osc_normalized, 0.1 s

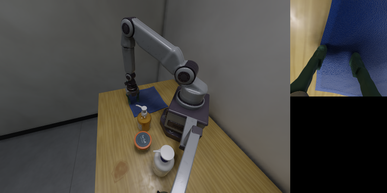R 349 -28 774, 0 0 -100, -68 -74 0, 48. Camera 38 387 1301, 33 -65 -69, -89 -46 0

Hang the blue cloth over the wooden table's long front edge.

[0.000, 0.002, -0.020, 0.000, 0.000, 0.000, 0.04]
